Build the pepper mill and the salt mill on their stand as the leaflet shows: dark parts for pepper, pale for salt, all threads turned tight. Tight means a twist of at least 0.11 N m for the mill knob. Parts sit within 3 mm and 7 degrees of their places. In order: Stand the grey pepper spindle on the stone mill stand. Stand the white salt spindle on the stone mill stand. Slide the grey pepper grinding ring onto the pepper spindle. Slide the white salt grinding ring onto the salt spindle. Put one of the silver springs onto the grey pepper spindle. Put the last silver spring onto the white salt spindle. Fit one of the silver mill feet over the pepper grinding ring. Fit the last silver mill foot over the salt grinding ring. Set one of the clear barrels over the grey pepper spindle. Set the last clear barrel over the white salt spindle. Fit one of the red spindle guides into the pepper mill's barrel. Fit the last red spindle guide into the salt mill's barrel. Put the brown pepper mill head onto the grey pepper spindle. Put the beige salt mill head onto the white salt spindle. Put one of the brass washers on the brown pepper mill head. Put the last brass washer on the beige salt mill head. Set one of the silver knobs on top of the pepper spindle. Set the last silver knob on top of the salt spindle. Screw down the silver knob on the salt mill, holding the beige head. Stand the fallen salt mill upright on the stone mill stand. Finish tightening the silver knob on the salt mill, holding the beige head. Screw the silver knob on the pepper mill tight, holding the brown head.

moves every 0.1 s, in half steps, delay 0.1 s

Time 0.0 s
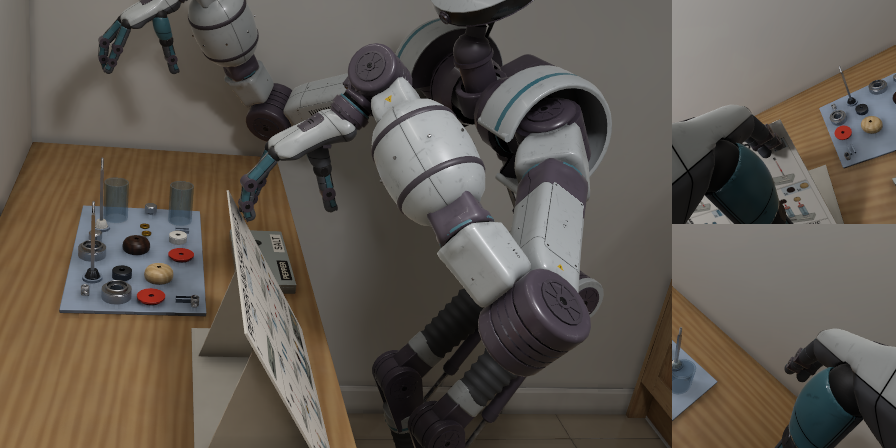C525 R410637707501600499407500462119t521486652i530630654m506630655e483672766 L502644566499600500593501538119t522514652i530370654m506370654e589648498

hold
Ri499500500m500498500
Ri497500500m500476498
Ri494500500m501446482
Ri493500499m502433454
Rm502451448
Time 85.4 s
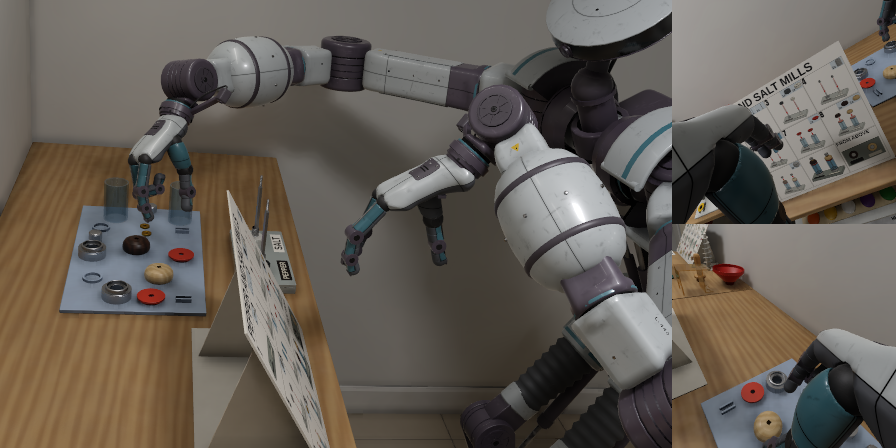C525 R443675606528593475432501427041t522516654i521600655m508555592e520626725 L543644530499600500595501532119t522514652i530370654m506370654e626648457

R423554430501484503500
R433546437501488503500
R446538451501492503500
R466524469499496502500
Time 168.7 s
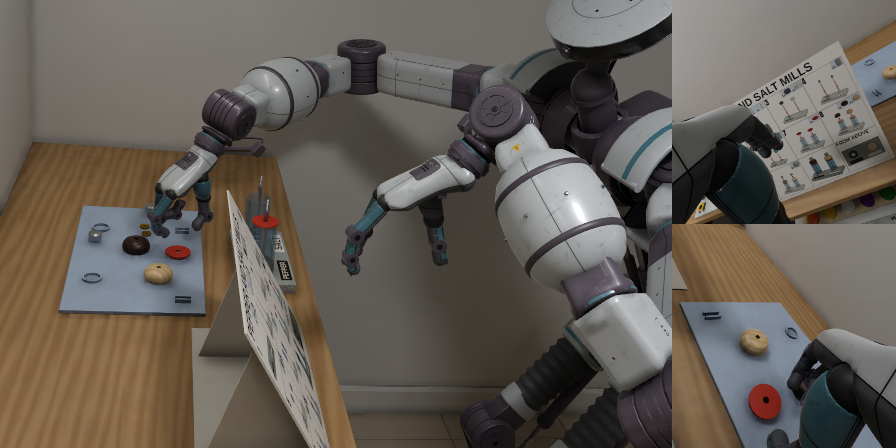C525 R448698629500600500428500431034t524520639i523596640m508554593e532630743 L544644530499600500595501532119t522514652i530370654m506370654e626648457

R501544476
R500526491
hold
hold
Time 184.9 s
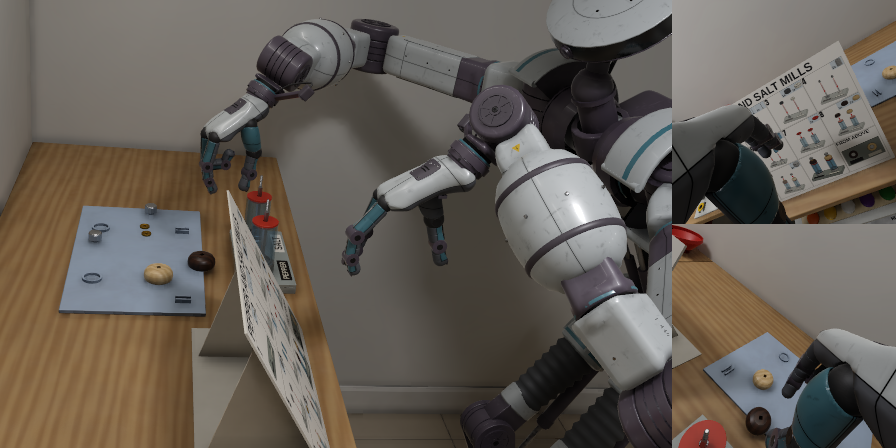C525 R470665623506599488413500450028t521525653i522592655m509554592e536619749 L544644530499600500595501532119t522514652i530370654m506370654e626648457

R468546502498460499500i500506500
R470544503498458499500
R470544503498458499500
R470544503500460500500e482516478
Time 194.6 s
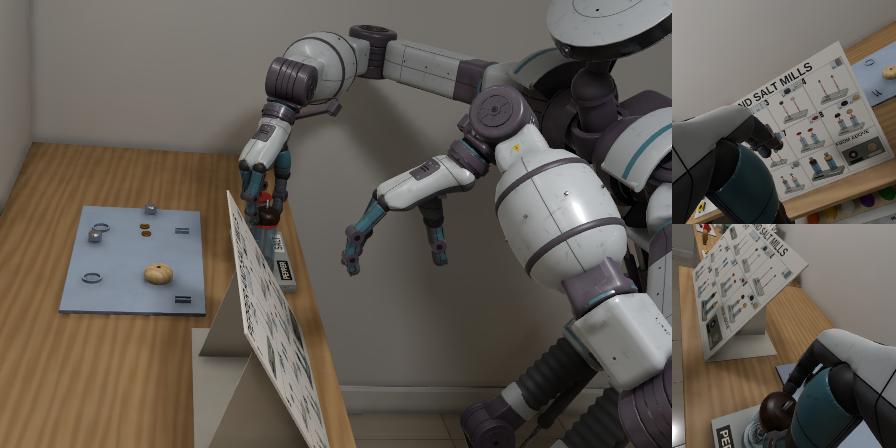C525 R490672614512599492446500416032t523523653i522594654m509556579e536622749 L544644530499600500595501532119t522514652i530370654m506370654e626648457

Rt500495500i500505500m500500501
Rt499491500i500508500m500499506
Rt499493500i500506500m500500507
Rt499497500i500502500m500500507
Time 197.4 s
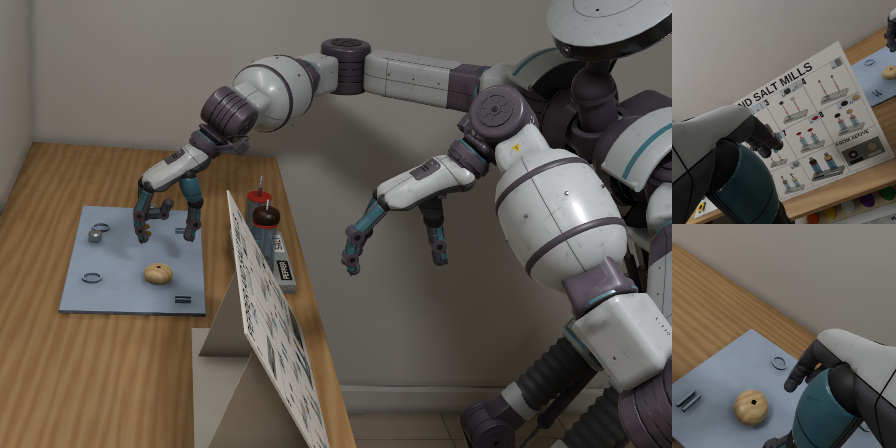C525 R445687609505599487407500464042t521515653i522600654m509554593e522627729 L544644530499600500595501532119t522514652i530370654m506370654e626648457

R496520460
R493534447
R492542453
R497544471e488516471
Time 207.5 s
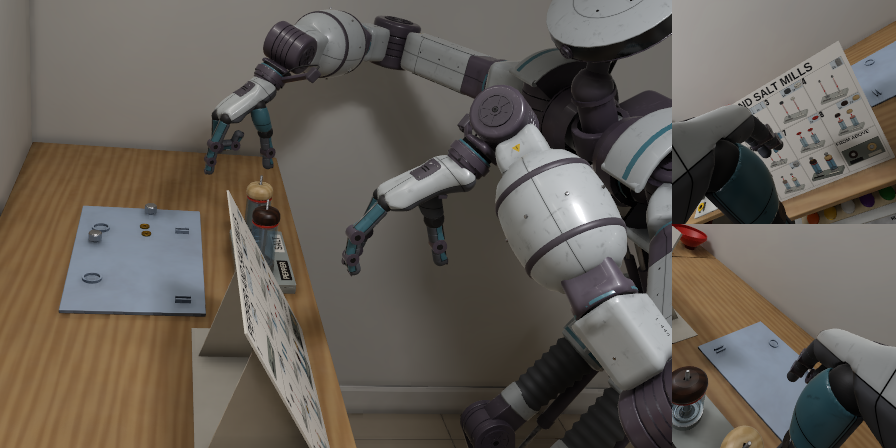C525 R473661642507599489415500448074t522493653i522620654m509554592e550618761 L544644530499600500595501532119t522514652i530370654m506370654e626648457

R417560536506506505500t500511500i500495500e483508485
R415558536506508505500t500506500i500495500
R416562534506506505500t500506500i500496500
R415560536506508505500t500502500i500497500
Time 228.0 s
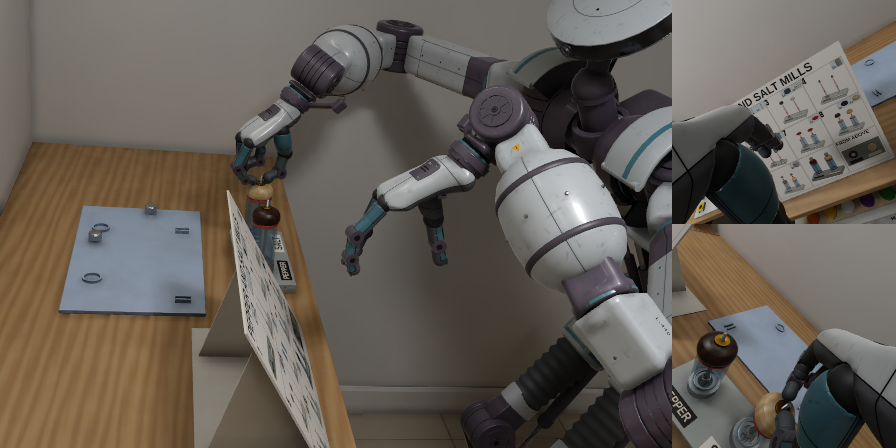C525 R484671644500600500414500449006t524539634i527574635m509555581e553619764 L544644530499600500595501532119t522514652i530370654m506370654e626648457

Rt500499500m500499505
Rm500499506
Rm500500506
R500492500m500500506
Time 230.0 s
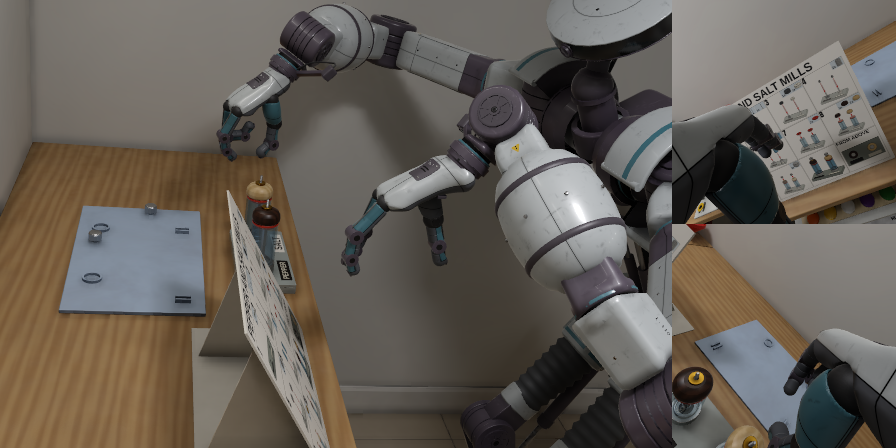C525 R477655641500600500414500449032t524524646i522598651m509554593e547617759 L543644530499600500595501532119t522514652i530370654m506370654e626648457

Rt498477499i501515498
Rt497489498
hold
hold
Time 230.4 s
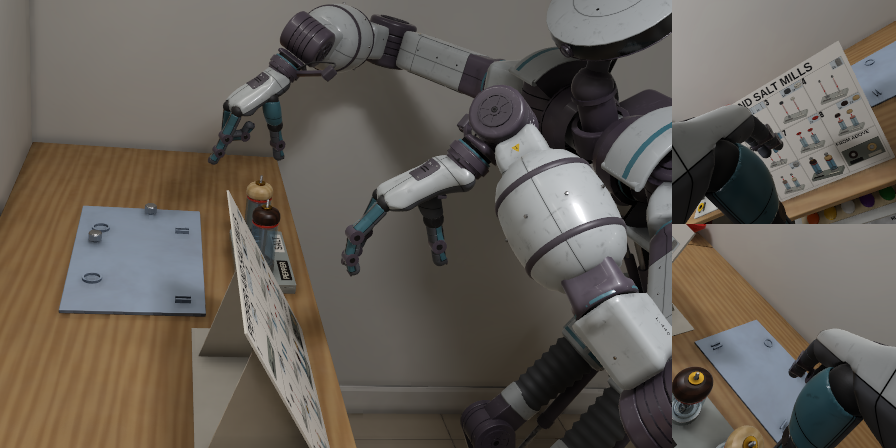C525 R477655641500600500414500449082t523488652i522626654m509554593e547617759 L544644530499600500595501532119t522514652i530370654m506370654e626648457

Li499500500m500502500
Li497500500m500524498
Li495500500m500554482
Li493500499m502567454
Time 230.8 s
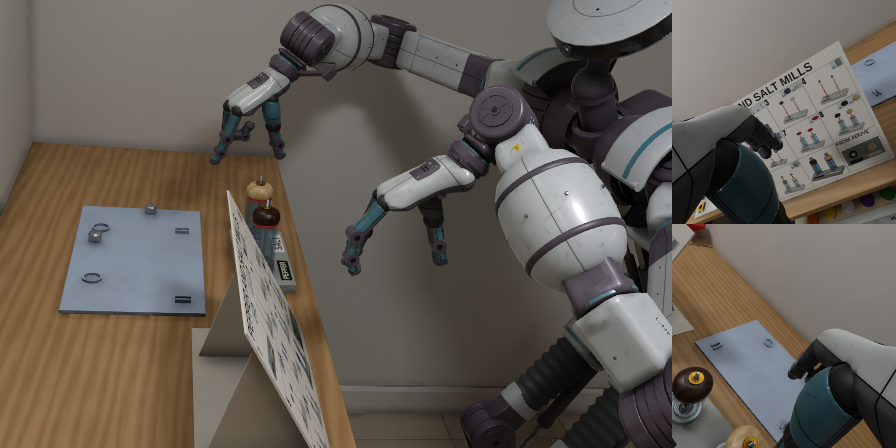C525 R477655641500600500414500449083t522486652i522624654m509554593e547617759 L544644530499600500595501532119t522514652i529370654m506376654e626648457

Lm503548448
Lm502521463
hold
Lm500502492
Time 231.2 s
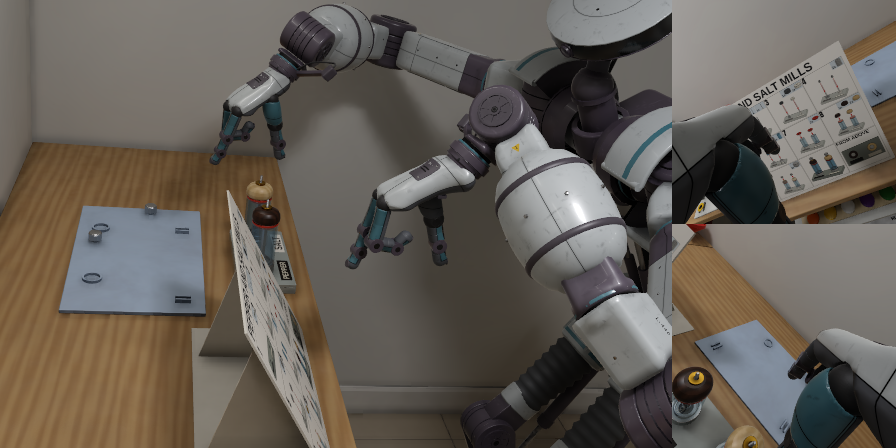C525 R477655641500600500414500449082t521487652i522624654m509554593e547617759 L544644530499600500595501532084t522514652i522374654m508444602e626648457

Lm500501494
R489504499t500508501i499497500
R469514500t500512501i499493500e492498494
R445526499t500513501i500491500
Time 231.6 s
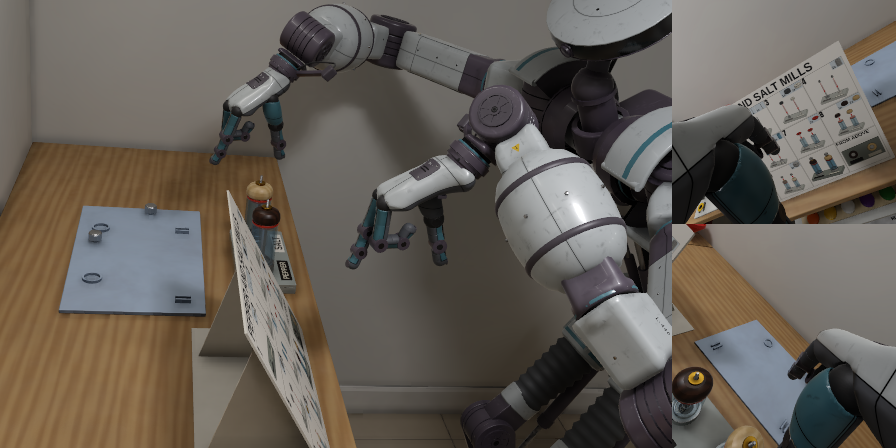C525 R476655641500600500414500449080t522488652i522623655m509554593e547617759 L544644530499600500595501532083t522514652i522374654m508446593e626648457

R421538501t500512500i500493499
R406546500t500511500i500493499
R400548499t500511500i500492500
R398546498t500507500i500496500e462512461
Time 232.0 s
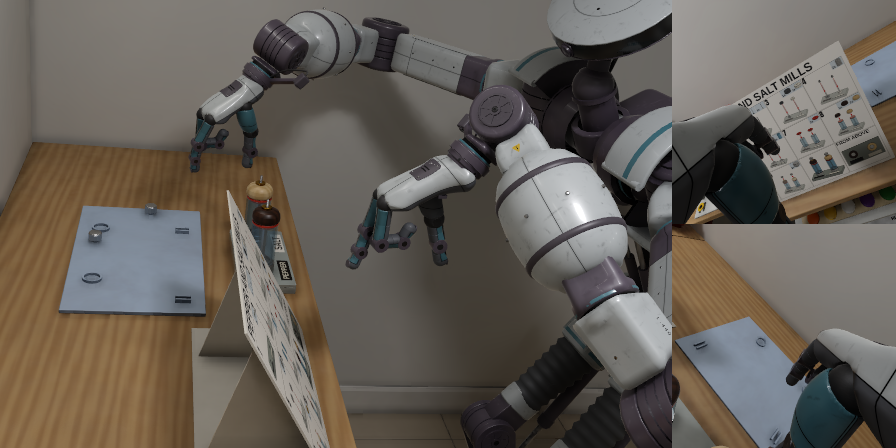C525 R462662641500600500414500449058t522504653i521612655m509554593e542618754 L544644530499600500595501532083t522514652i522374654m508446593e627648457

R398546498t500505500i500495500e461510458
R398546498t500503500i500496500
R398548498i500496500
R400550499t500504500i500497500m500500499
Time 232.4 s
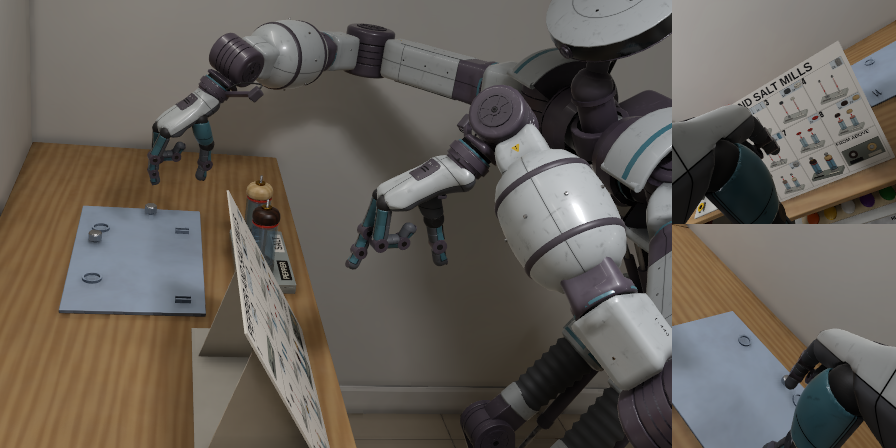C525 R442671640501600500414500449047t522512653i521605655m509554593e534621746 L544644530499600500595501532083t522514652i522374654m508446593e626648457

R398548498t500501500i500499500m500501500e461518444
R400548499e459518439
R400544499e462516438
R411542500
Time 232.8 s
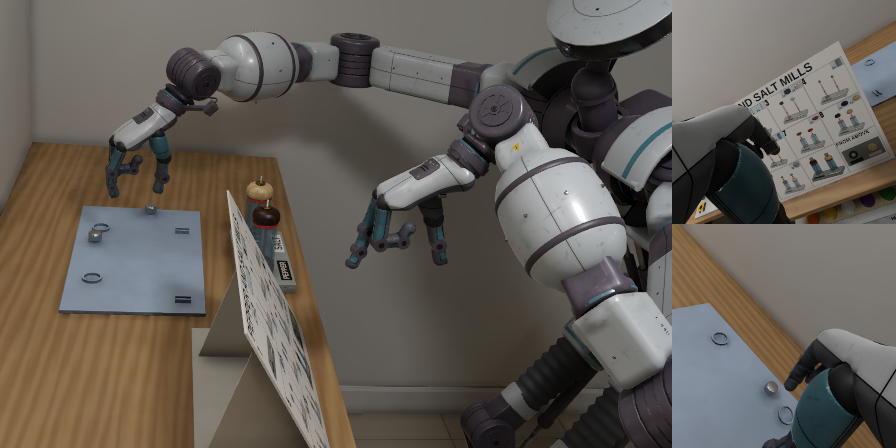C525 R421681640501600500414501449044t522514653i522603655m509555593e525625734 L543644530499600500595501532083t522514652i522374654m508446593e626647457

R428532500
R455520500
R479510501
hold
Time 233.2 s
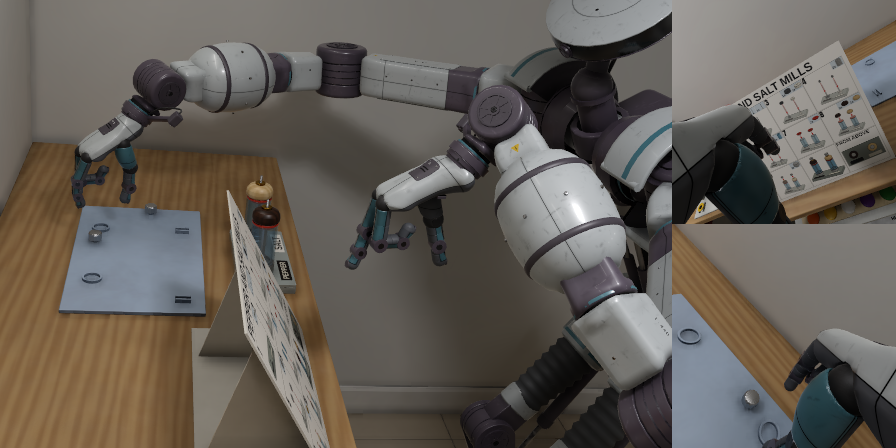C525 R407688640501600500414501449044t522514653i522603655m509555593e520629724 L543644530499600500595501532083t522514652i522374654m508446593e626648457

hold
R500500500500502500500
hold
hold
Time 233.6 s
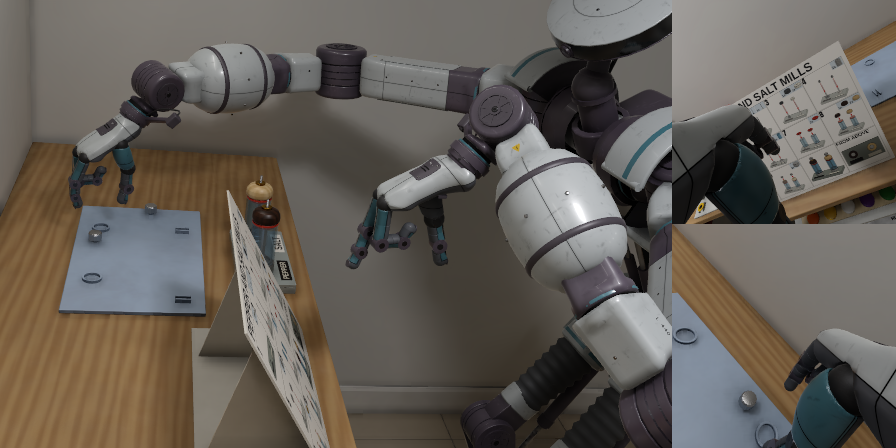C525 R406688640500600500414500450044t522514653i522603655m509555593e519629723 L544644530499600500595501532083t522514652i522374654m508446593e626648457

R501504489t500501500i500499500
R502508479t500505500i500496500
R502514470t500508500i500492500
R499516470t499511500i500490500
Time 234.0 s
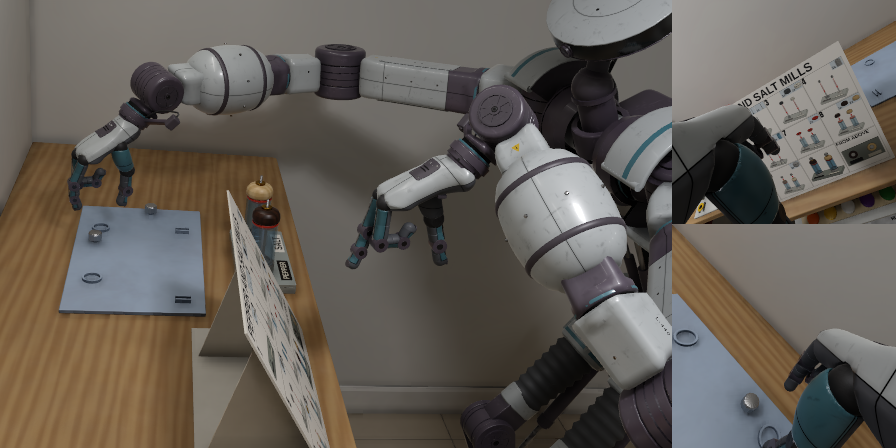C525 R406689638500600500413500450043t522515653i522602655m509555593e519629722 L544644530499600500595501532083t522514652i522374654m508446593e626648457

R501518471t500511500i501489500
R500518473t500499500i500498500
R500520478t500503499i500495499m500499497
R501522480t500499500i500497500m500499500e494504486
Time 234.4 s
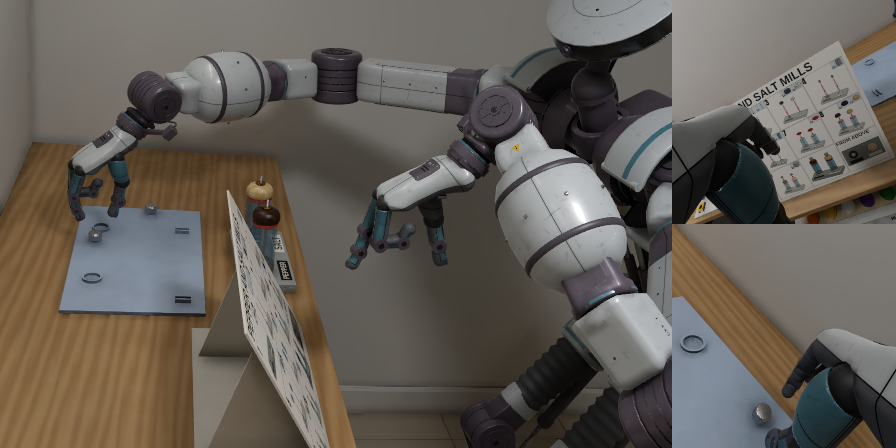C525 R406692632500600500413500450026t521526653i522590655m509555593e517631719 L543644530499600500595501532083t522514652i522374654m508446593e626648457

R501528485t500503500i501495500e495504488
R500532491t500503500
R501534498t500504500m500501501
R499528502t500502500i500498500m500501500
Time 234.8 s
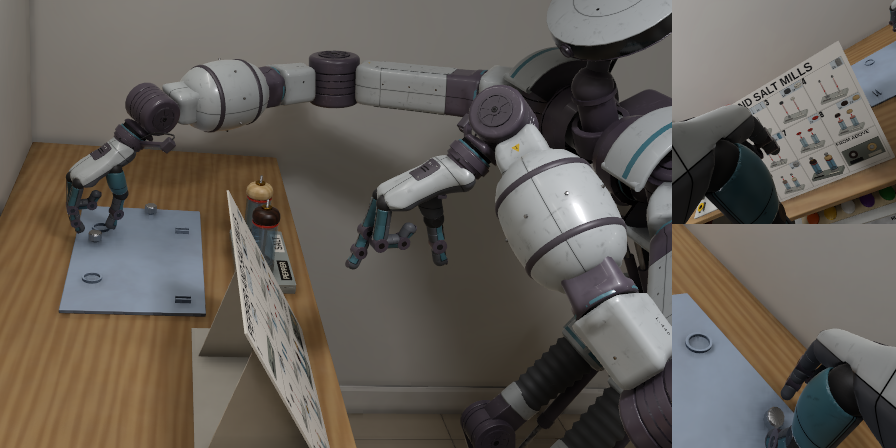C525 R407698629500600500413500450023t521527653i523587655m509554593e516632716 L544644530499600500595501532083t522514652i522374654m508446593e626648457

R499518502t500504500i500494499m500500497
Rt500501500i499500500m499500500
Rm500500501
hold
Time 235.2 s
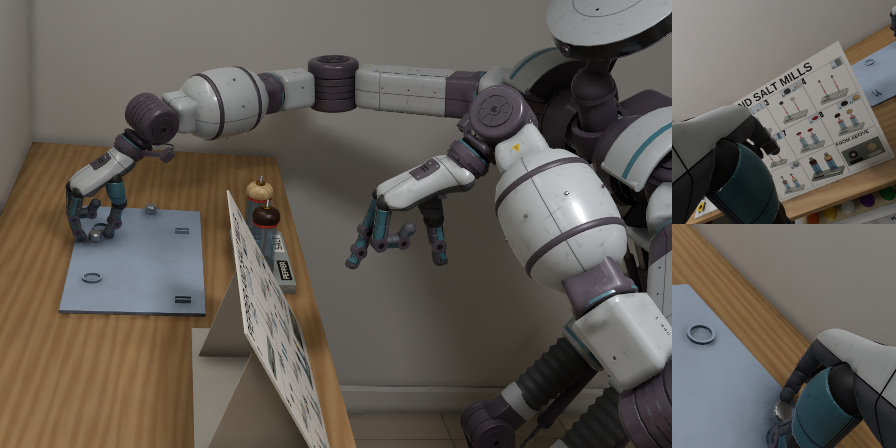C525 R407702629500600500413500450018t522530653i523583654m509554591e516634716 L543644530499600500595501532083t522514652i522374654m508446593e626648457

hold
Rt500502500i501497500
Rt500506500i501493500
Rt500509500i501490500
Rt500510500
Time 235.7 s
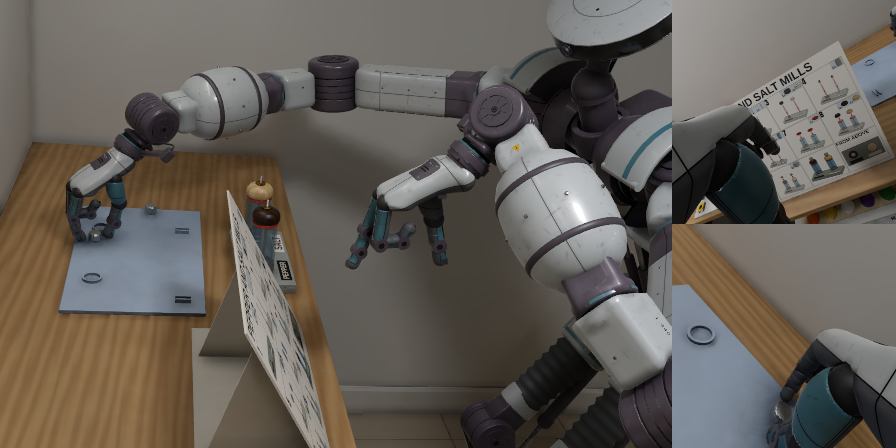C525 R407702629500600500413500450016t522532653i523583655m509554593e516634716 L544644530499600500595501532083t522514652i522374654m508446593e626648457

Rt500502500i500499500
Ri500497499m500500499
Rt501504498i501493497m500500496
Rt501507498i502490497
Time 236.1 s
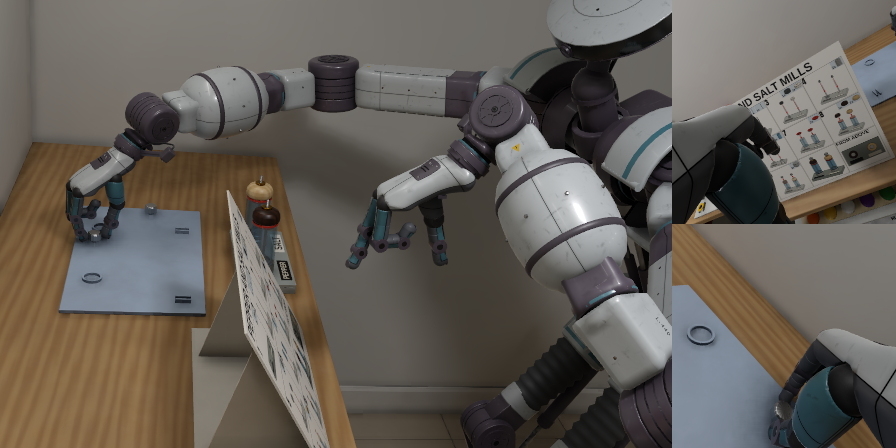C525 R407701629500600500413500450011t521536653i523579655m509554593e516634716 L544644530499600500595501532083t522514652i522374654m508446593e626648457

R500492500i501492498m500500496
R500478500t501509498i501492498m500500496
R510456498m500500496
R526434497m500500496
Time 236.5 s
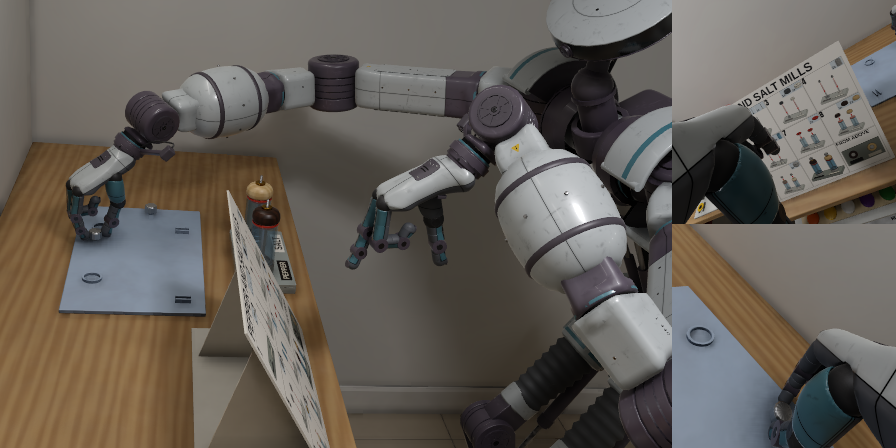C525 R406700629500600500413500450010t521535653i524577654m509555588e516634716 L543644530499600500595501532083t522514652i522374654m508446593e626648457

R550422494500498500500m500500496e512462538
R572422489e519460547
R591436488500496500500m500500496e526468556
R601446486501492498500e528478555
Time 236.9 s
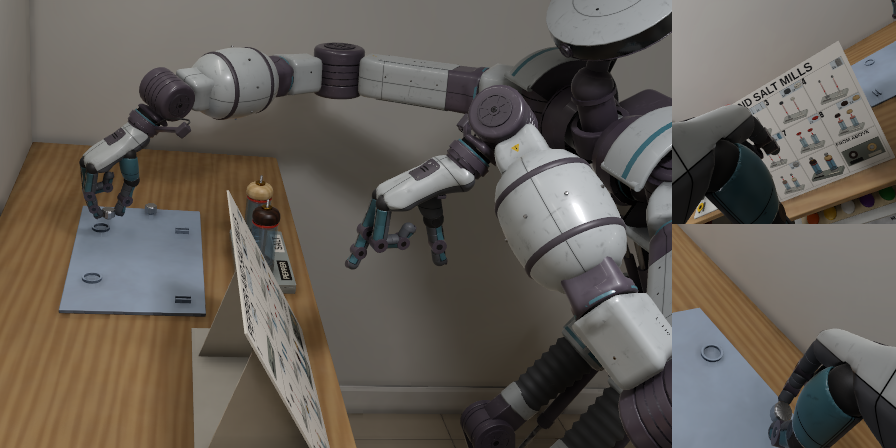C525 R415686628499600500414499450010t521536653i524577654m509555583e519627723 L543644530499600500595501532083t522514652i522374654m508446593e627648457

R606456486501490498500e528482550
R608458485499490497500t502509498m500501498e529484548
R611462484499490497500e528484543
R611464484499490497500e527484540
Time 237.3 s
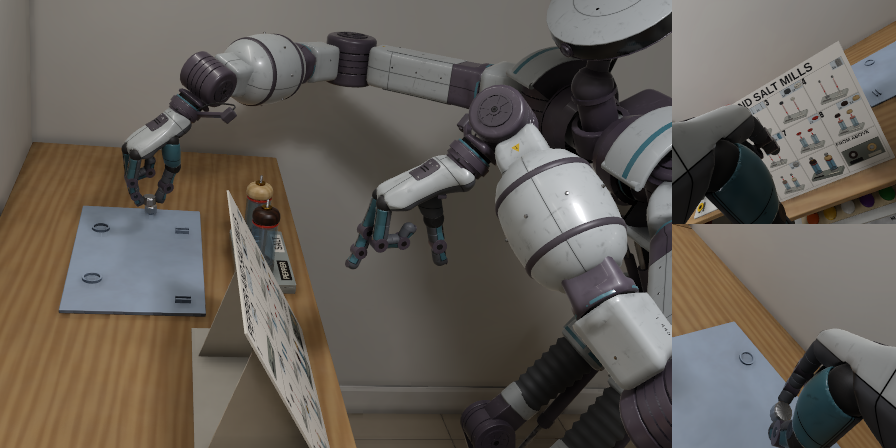C525 R436676625499600500417499445010t521536653i524577654m509555580e525623734 L543644530499600500595501532083t522514652i522374654m508446593e627648457

R609464483501490498500
R609466483501490498500
R609464483502490496500
R611464484500490496500e521484529
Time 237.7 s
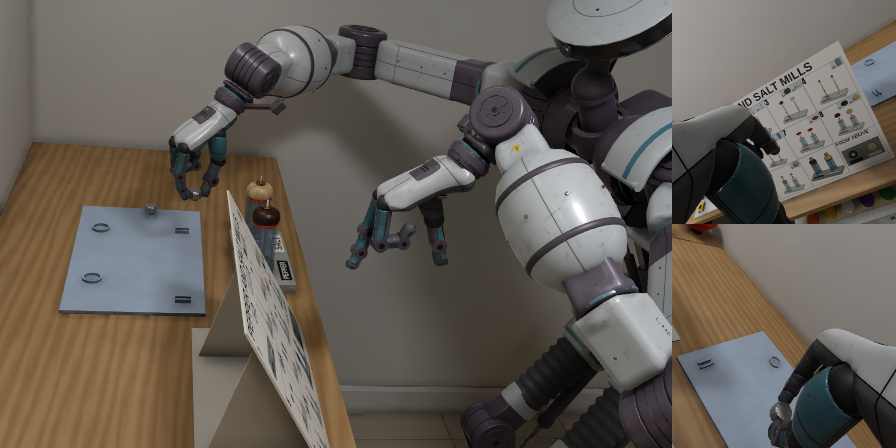C525 R458668622498600500420499440011t522536653i524577654m509556579e530621742 L544644530499600500595501532083t522514652i522374654m508446593e627648457

R606466484499490497500e517482520
R598468487499492497500e514484516
R582474488501494498500
R561480490501496498500
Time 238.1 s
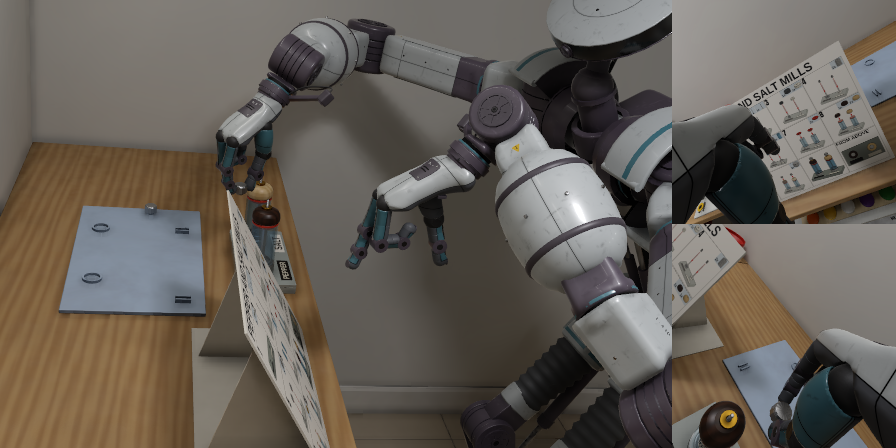C525 R476662620499600500424499435011t522536653i524577654m509556579e534618747 L544644530499600500595501532083t522514652i522374654m508446593e626648457

R539486493
hold
hold
hold
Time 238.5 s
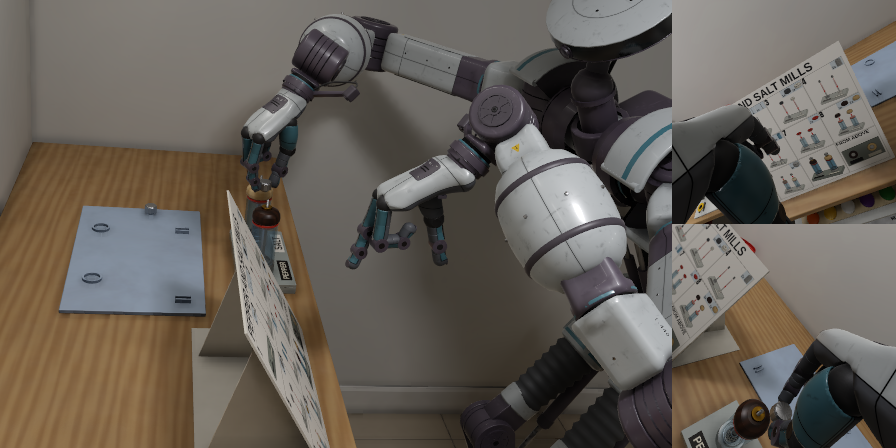C525 R488658618499600500425499434011t522536653i524577654m509556579e535617748 L544644530499600500595501532083t522514652i522374654m508446593e626648457

R500502500
R502502496
R506500492
R508500488
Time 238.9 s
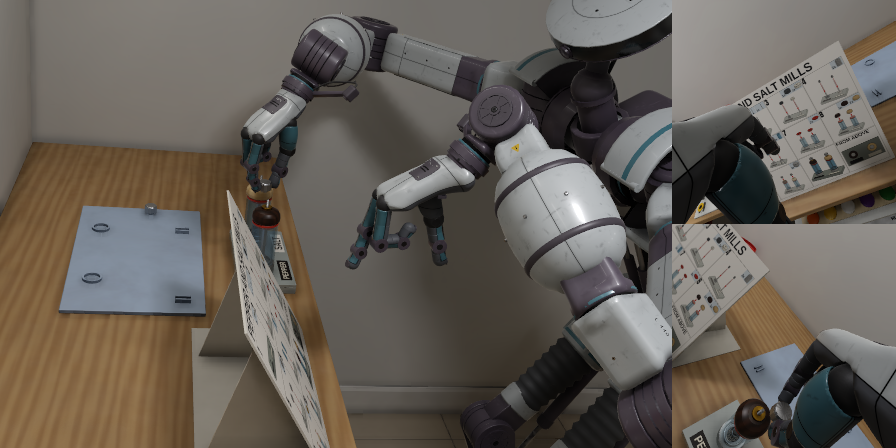C525 R488658618500600500425500434011t522536653i524577654m509556579e535617747 L544644530499600500595501532083t522514652i522374654m508446593e626648457

R508500488
R505502489
R505500489
R504500491
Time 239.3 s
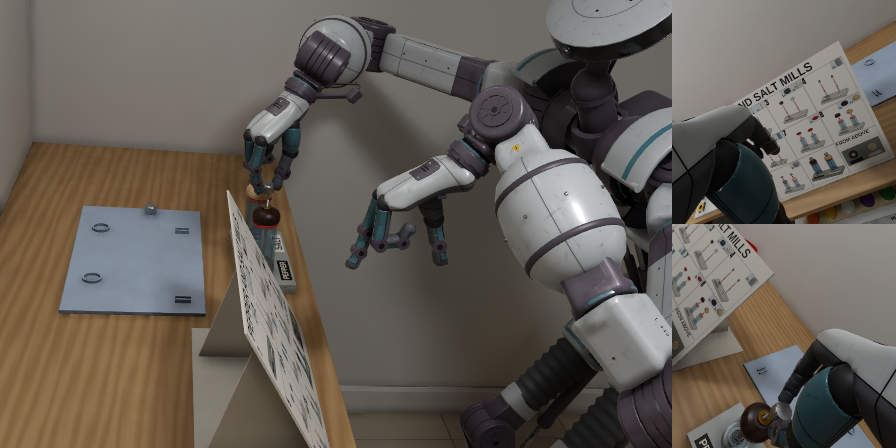C525 R489659616500600500425500433011t522536653i524577654m509556579e534617746 L544644530499600500595501532083t522514652i522374654m508446593e626648457

R503502495
R501506498
R500508500
R500510500
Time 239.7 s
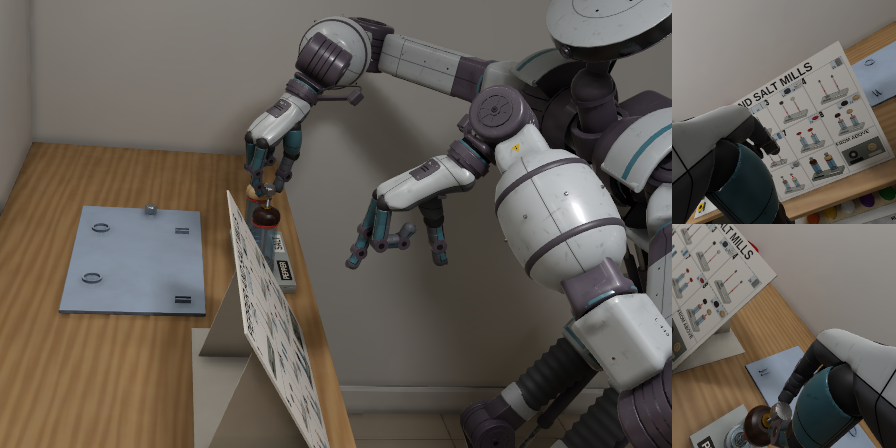C525 R490659614500600500425500433011t522536653i524577654m509556579e533617745 L544644530499600500595501532083t522514652i522374654m508446593e626648457

R500510500
R500508500
R500508500
R500510500
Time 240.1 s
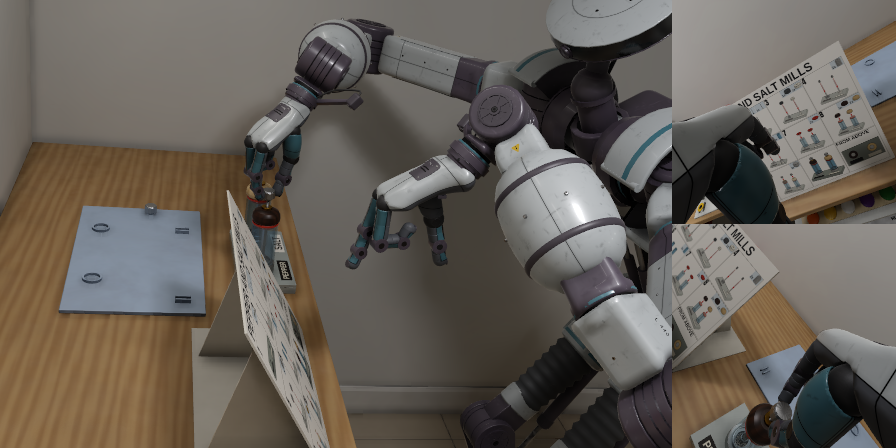C525 R490661614500600500425500433011t522536653i524577654m509556579e533618745 L544644530499600500595501532083t522514652i522374654m508446593e626648457

R500512500
R500512500
R500512500
R500510500
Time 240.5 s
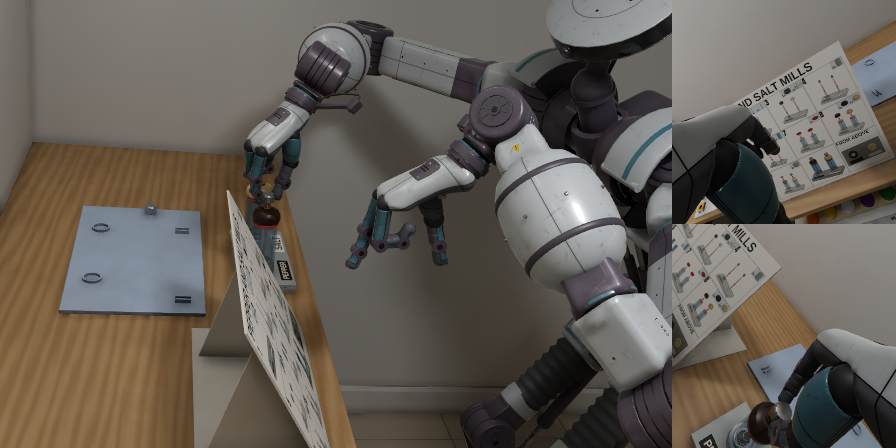C525 R490663614500600500425500433011t522536653i524577654m509556579e533619745 L544644530499600500595501532083t522514652i522374654m508446593e626648457

R500500500
hold
hold
hold
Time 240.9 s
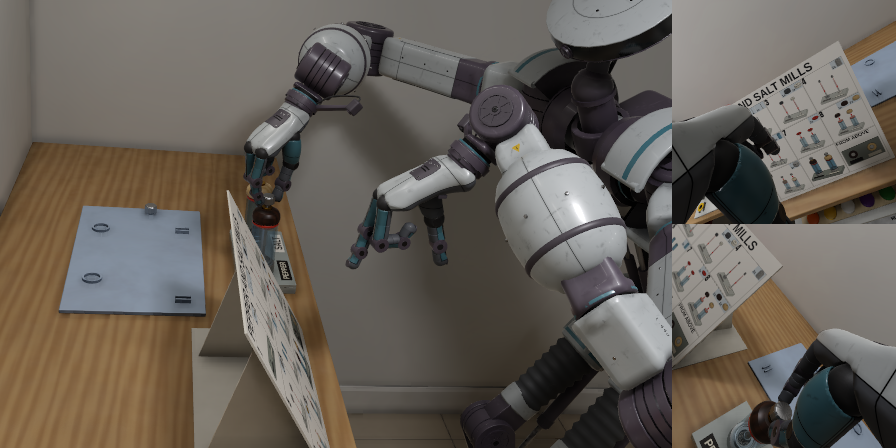C525 R490664614500600500425500433010t522536653i524577654m509556579e533619745 L544644530499600500595501532083t522514652i522374654m508446593e626648457

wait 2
Rt502509498i501493499
Rt501504499i500497499
Rt500499500i500499500
Ri500500499
Rt500499500i500501500
hold
Rt500499500i500502500
Rt500495500i499505500m500500502
Rt500494500i499506500m500499507
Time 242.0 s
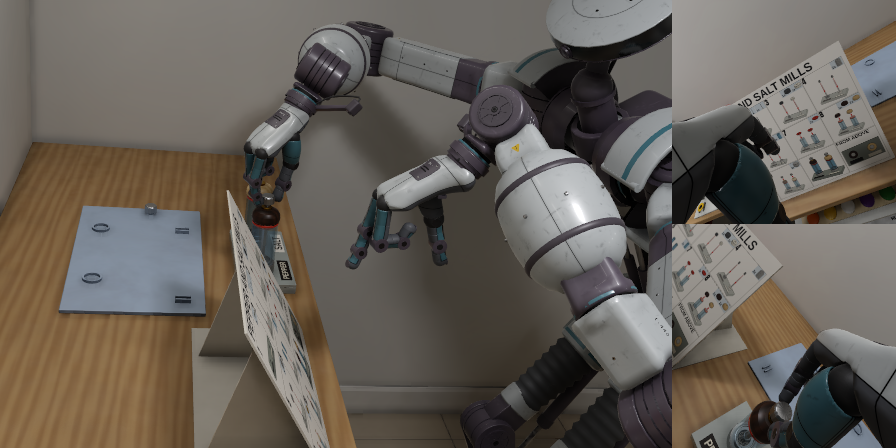C525 R490664614500600500425500433014t521534653i523579655m509556579e533619745 L544644530499600500595501532083t522514652i522374654m508446593e626648457

Rt500496500m500500507
Rt500499500i500503500m500500507
R500486500t500501500m500500503
R499462502m500500503
